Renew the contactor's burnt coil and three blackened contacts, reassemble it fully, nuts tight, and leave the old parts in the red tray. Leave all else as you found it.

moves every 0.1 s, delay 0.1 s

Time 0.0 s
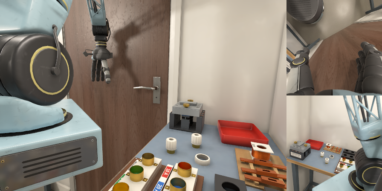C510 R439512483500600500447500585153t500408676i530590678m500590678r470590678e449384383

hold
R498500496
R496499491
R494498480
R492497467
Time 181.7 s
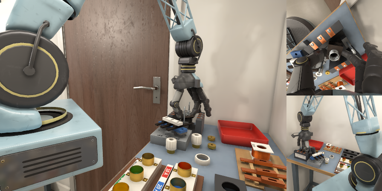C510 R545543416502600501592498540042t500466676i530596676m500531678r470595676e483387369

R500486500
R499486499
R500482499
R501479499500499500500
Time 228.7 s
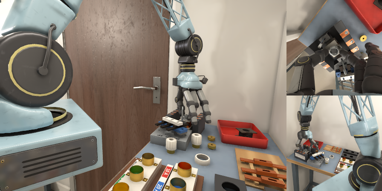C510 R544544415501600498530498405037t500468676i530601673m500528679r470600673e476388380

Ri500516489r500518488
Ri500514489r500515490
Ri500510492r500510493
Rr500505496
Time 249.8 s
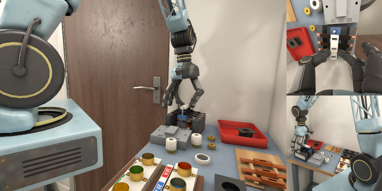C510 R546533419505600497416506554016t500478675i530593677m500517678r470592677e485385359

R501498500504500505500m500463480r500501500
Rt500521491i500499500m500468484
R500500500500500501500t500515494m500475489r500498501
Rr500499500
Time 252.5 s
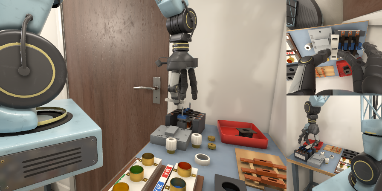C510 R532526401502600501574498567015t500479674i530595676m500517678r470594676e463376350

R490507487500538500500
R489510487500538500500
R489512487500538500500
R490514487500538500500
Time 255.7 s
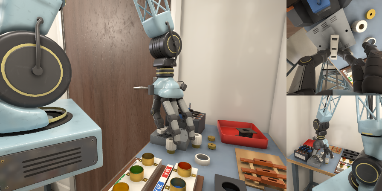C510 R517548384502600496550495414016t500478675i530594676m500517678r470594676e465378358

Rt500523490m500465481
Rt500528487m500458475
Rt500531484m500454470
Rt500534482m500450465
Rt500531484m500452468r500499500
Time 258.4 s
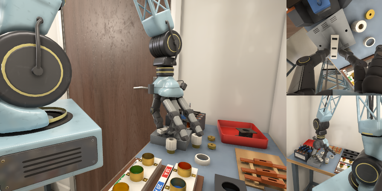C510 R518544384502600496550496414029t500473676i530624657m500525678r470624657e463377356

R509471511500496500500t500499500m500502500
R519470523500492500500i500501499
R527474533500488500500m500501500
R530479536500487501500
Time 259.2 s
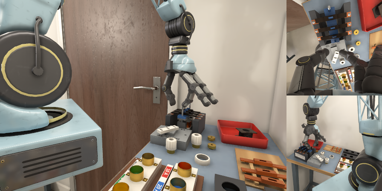C510 R534527404502600497570497429031t500472676i530623658m500526678r470624657e464378358

R508498510501497500500
R508500510501497499500
R511502514500495499500
R517505520500493500500
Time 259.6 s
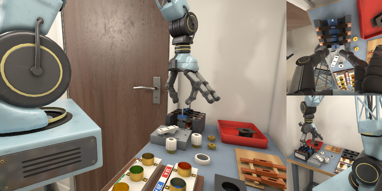C510 R539527409503600498575497433031t500472676i530623658m500526678r470624657e467379361

R522507525501491501500
R522508525501491500500
R517507521501492500500
R511504514500495500500
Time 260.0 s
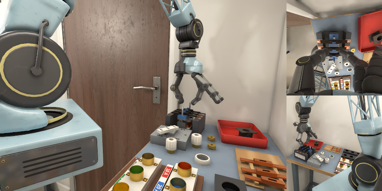C510 R547530420502600499583498444031t500472676i530623658m500526678r470624657e475384369

R507502508500497500500
R503501504
R501501501501500499500
R500500500
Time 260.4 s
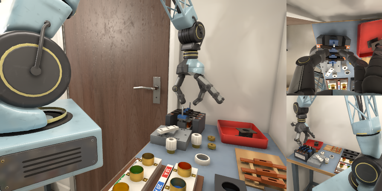C510 R549531422502600499584498446031t500472676i530623658m500526678r470624657e477385371

hold
hold
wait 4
R500503499
R500507499500500501500
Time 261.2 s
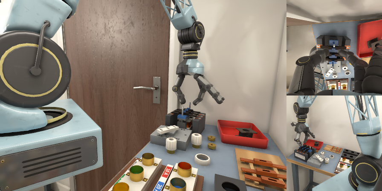C510 R549531422503600499584497446031t500472676i530623658m500526678r470624657e477385371

R500511499
R500512499
R500509499
R500506500
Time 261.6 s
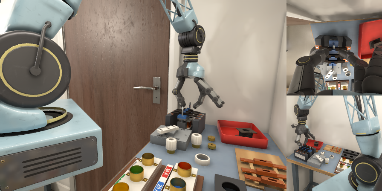C510 R549535421502600499584498446031t500472676i530623658m500526678r470624657e479386373

hold
hold
Rt500501500m500499500
Rt500504500m500496500
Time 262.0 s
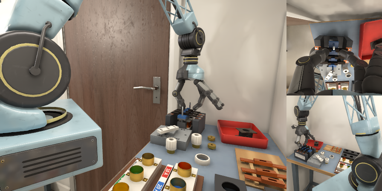C510 R549536421502600499584498446030t500472675i530623658m500526678r470624657e480387373

hold
Rt500504500m500496500
Rt500504500m500496500
Rt500504500m500495500
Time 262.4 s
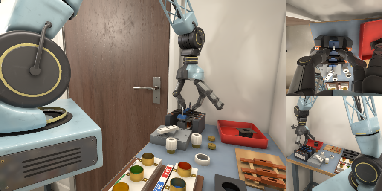C510 R549536421502600499584498446023t500476676i530623658m500522678r470624657e480387373

R500501500t500504500
Rt500504500m500495500
Rt500504500m500499500
Rt500504500
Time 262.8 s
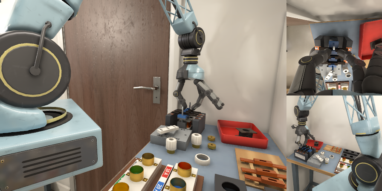C510 R549536421502600499584498445017t500480676i530623658m500520678r470624657e480387373

Rt500504500
Rt500503499i500500499m500491497r500499501
Rt500508497i500497503m500483494r500495505
Rt500512495i500493506m500477491r500493506
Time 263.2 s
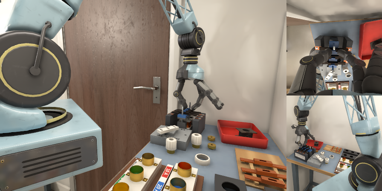C510 R549536421502600499584498445016t500480676i530621661m500520678r470623658e480387373

Ri500492506r500492506
Ri500491507r500492506
Ri500493505r500492506
Ri500493504r500492505
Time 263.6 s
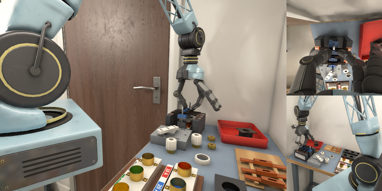C510 R549536421502600499584498445016t500480676i530611668m500520678r470612667e480387373

Ri500496502r500492505
Ri500495503r500492505
R500501500i500493504r500492505
R500499499i500492504r500492505
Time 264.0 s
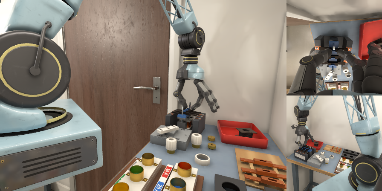C510 R549536421502600499584498445016t500480676i530605672m500520678r470604672e480387373

R500497499
R500494500i500496502
R500489500i500495502
R500484500
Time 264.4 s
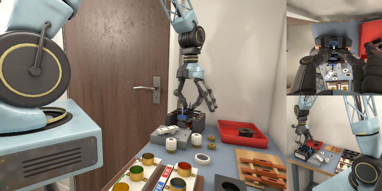C510 R549534421502600499584498445016t500480676i530598675m500520679r470598675e478386372

R502481498500502500500
R503480497500504500500
R504486497499505500500
R504491496499505500500
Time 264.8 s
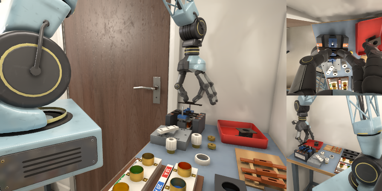C510 R550526420502600499581498442016t500480676i530595676m500520679r470598675e475384369

R508494494500509500500
R512494491500514500500
R512496491500515500500
R511499492500514500500
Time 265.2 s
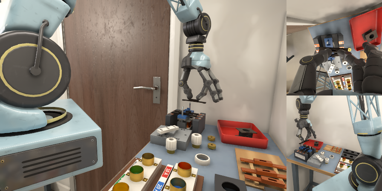C510 R555524417501600498568498427016t500480676i530595676m500520679r470598675e476384368

R508499493500511500500
R507500494500509500500
R511503491500514500500
R517508487500521500500
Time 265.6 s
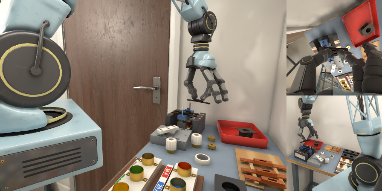C510 R558524414501600498556498417016t500480676i530595676m500520679r470598675e477385369

R524516482500528500500
R528523479500534500500
R529528478500537500500
R528530478500536499500
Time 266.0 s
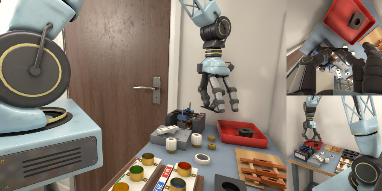C510 R571535405499600498504498400016t500480676i530595676m500520679r470598675e486390375

R526529480500533499500
R523526482500529499500
R516524487500520500500
R509522493500511500500
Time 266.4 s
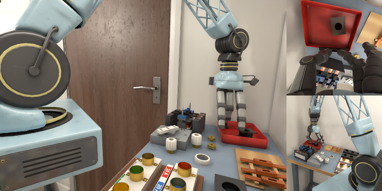C510 R579545398499600498469498405016t500480676i530595676m500520679r470598675e495398382

R503517498500505499500
R500511499
hold
hold
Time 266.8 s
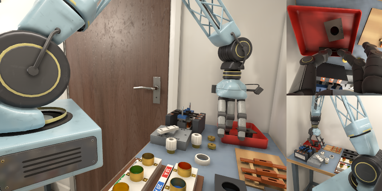C510 R580550397499600498465498406016t500480676i530595676m500520679r470598675e498400384

hold
R500500500
hold
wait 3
R501503501
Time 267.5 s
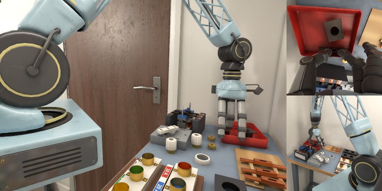C510 R580550397500600498465498406016t500480676i530595676m500520679r470598675e498400384

R502507502
R502510502
R501509500
R500506499
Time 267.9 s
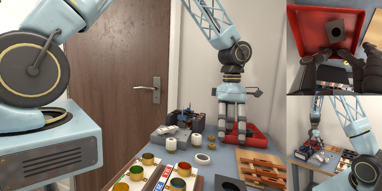C510 R580554398499600498465498406016t500480676i530595676m500520679r470598675e500402385

hold
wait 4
Rt500511495i500503499m500480492r500503498
Rt500503498i500514493m500491496r500512493
Rt500495500i500517491m500502499r500520487
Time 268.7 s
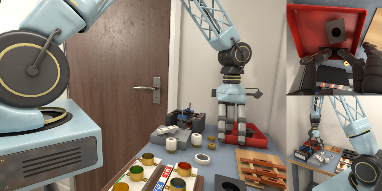C510 R580554398500600498465498406016t500480676i530599675m500519678r470602673e500402385

Rt500492500i500521487m500507500r500516489
Rt500491500i500516489m500508500r500513490
R500501500t500490501i500512490m500506500r500510492
Rt500492501i500507494m500502500
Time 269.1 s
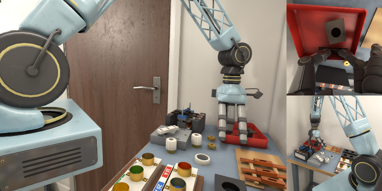C510 R580554398500600498465498406028t500474675i530620662m500525678r470619662e500402385

Rt500494501i500505496
hold
Rt500501500
Rt500503500
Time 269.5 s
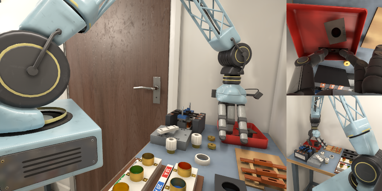C510 R580554398500600498465498406035t500468676i530623658m500526678r470625657e500402385

hold
Rt500503500
R500496500
R500490500t500501500
R499482499500496500500
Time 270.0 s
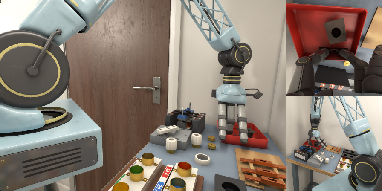C510 R580552398500600498465498406032t500472676i530623658m500526678r470625657e499402385

R499476497500490501500
R498478493500481501500
R497488489500470500500
R496497487500463500500
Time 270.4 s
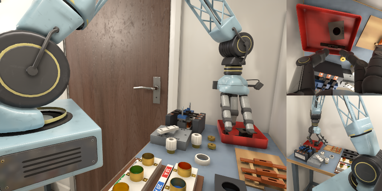C510 R580545396500600498485498401032t500472676i530623658m500526678r470625657e496397378

R496500487500460500500
R496501487500460500500
R495501487500460500500
R495501488500461500500
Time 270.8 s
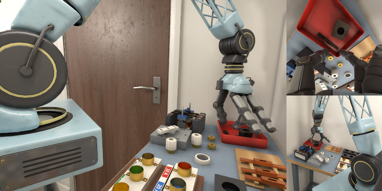C510 R578545390501600498543498410032t500472676i530623658m500526678r470625657e498394369

R496500487500461500500
R496500487500460500500
R496501486500460500500
R497501486500461500500
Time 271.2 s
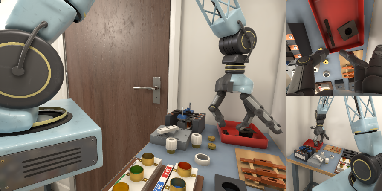C510 R576545384502600499590498457032t500472676i530623658m500526678r470625657e499391360

R498500486500461500500
R498500486500460500500
R499501486500460500500
R500501485500461500500
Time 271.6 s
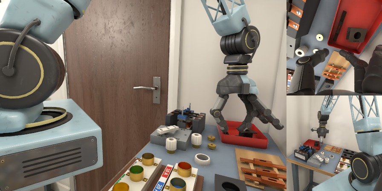C510 R575545379503600500600497507032t500472676i530623658m500526678r470625657e500390351

R501501484500461501500
R501501484500460501500
R502501484500460500500
R502501484500461500500
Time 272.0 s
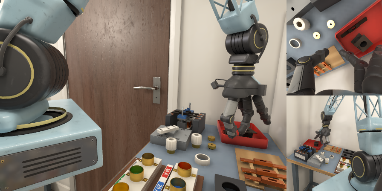C510 R576546372502600502574498568032t500472676i530623658m500526678r470625657e502390341

R502500484500461500500
R502501484500460500500
R501501484500460500500
R502501484500461500500e505504474
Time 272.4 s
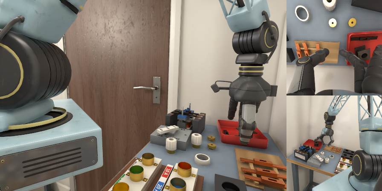C510 R576546366501600502530498595032t500472676i530623658m500526678r470625657e504391331

R502500484500461500500e505504474
R502500484500460500500e505504475
R502501485499460500500e504505476
R502501484499461500500e504506476
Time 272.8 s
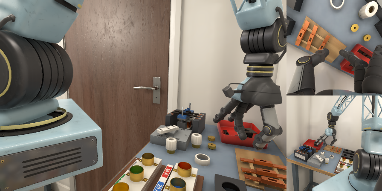C510 R577547358499600502464498593032t500472676i530623658m500526678r470625657e506393320

R502501484500461500500
R501500485500462500500
R501501486500464500500
R501501489500471500500
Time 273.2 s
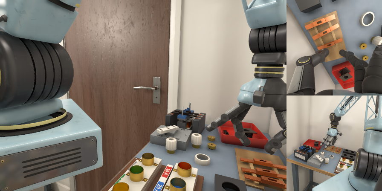C510 R577547352499600501420498560032t500472676i530623658m500526678r470625657e507395310

R501500492500480500500
R501500496500489500500
hold
hold
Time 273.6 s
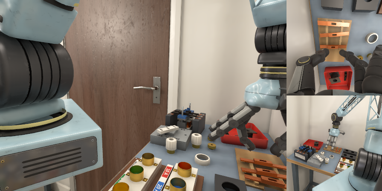C510 R578547349498600501409498542032t500472676i530623658m500526678r470625657e508396306

hold
hold
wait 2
R500504500500499500500
R500507500499498500500
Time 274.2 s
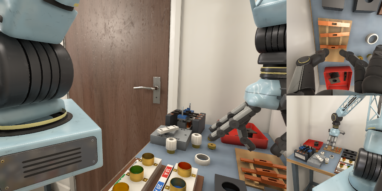C510 R578548349498600501409498542032t500472676i530623658m500526678r470625657e508396307

R500511499
R500513500500499500500
R500511499
R500507499
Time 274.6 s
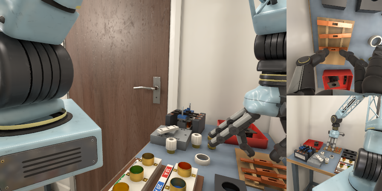C510 R578552349498600501409498541032t500472676i530623658m500526678r470625657e511399307

hold
hold
Rt500502500m500498500
Rt500505500m500495500
hold
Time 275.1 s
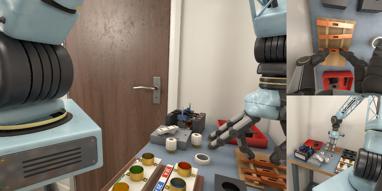C510 R578553349498600501409498541029t500473676i530623658m500525678r470625657e512399307

Rt500505500m500495500
Rt500505500m500495500
R500501501t500506500m500494500
Rt500506500m500494500
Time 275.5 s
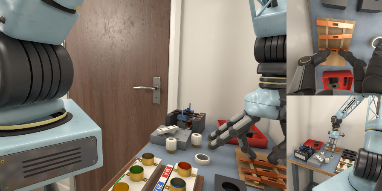C510 R578553349498600501409498541022t500477676i530623658m500522679r470625657e512399307

R500502500t500506500m500494500
Rt500506500m500498500
Rt500501500m500497499
Rt500506498i500500499m500489496r500498501
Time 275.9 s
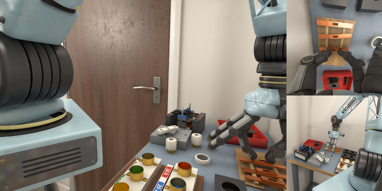C510 R578552349498600501409498541016t500482677i530623658m500521679r470625657e511399307

Rt500510495i500496503m500481492r500495505
Rt500514494i500493506m500476490r500493506
Ri500493506r500492506
Ri500494504r500492506
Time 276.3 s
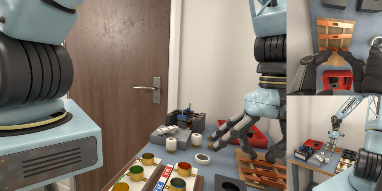C510 R578552349498600501409498541016t500481676i530615666m500520679r470618663e511399307

Ri500495504r500492506
Ri500495503r500492505
Ri500494504r500492505
R500502500r500492505
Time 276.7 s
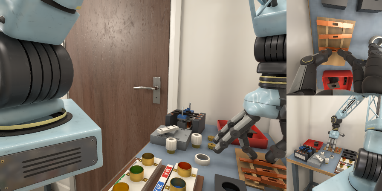C510 R578552349498600501409498541016t500481676i530607671m500520679r470607670e511399307

R500500500i500495503r500492505
R500496500i500498501r500492504
R499491502
R495484511500501500500i500498501
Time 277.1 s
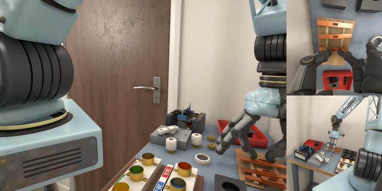C510 R577550350498600501409498541016t500481676i530604673m500520679r470598675e510398307

R491478521r500496501
R486474534500502500500
R482474543500503501500
R481474548500503501500i500498501
